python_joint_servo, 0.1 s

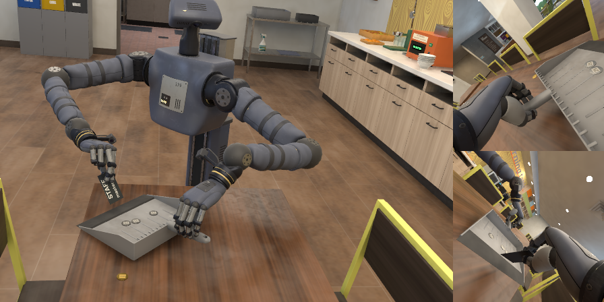R joints 85 18 -101 89 50 5 17, 549 176 86, 35 63 -69, -5 75 66, 0, tips 16 39 124, 24 48 125, 6 50 124, -10 43 56, -22 42 51. L joints 1 72 6 106 63 -49 11, 548 467 59, 28 1 -96, -96 8 -28, 19, tips 15 -27 124, 21 -62 125, 4 -60 125, -13 -60 121, -27 -58 109. Torso joints 595. Camera 1246 1041 661, -76 -52 -39, -60 79 11
right.servo_j([1.476, 0.318, -1.766, 1.559, 0.868, 0.091, 0.299])
right.gripper.move(0.000)
right.move_thumb(0.016, 0.039, 0.124)
right.move_index(0.024, 0.048, 0.125)
right.move_middle(0.006, 0.050, 0.124)
right.move_ring(-0.010, 0.043, 0.056)
right.move_little(-0.022, 0.042, 0.051)
left.servo_j([0.025, 1.257, 0.103, 1.842, 1.106, -0.862, 0.196])
left.gripper.move(0.019)
left.move_thumb(0.015, -0.027, 0.124)
left.move_index(0.021, -0.062, 0.125)
left.move_middle(0.004, -0.060, 0.125)
left.move_ring(-0.013, -0.060, 0.121)
left.move_little(-0.027, -0.058, 0.109)
torso.move(0.595)

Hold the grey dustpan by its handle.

right.servo_j([1.499, 0.351, -1.875, 1.551, 0.846, 0.348, 0.361])
right.move_thumb(0.026, 0.070, 0.108)
right.move_index(0.018, 0.032, 0.118)
right.move_middle(0.004, 0.034, 0.114)
right.move_ring(-0.010, 0.042, 0.056)
right.move_little(-0.021, 0.041, 0.051)
left.servo_j([-0.196, 1.219, 0.351, 1.894, 1.103, -0.891, 0.245])
left.gripper.move(0.004)
left.move_thumb(0.016, -0.039, 0.122)
left.move_index(0.021, -0.056, 0.123)
left.move_middle(0.004, -0.057, 0.124)
left.move_ring(-0.012, -0.059, 0.121)
